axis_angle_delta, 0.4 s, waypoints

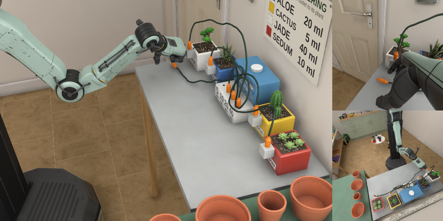R 633 273 63, -22 44 -87, 89 45 0, 51, tips 19 8 149, 20 104 150, 8 53 90, -13 49 80. Camera 792 -1160 907, -10 79 -61, 99 9 -5

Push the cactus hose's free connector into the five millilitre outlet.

position: -0.1 1.6 -3.3; gripper: 4.8; thumb: 0.0 0.3 0.0; index: 0.0 -0.2 0.0; middle: -0.1 0.0 0.0; ring: 0.0 0.0 0.0
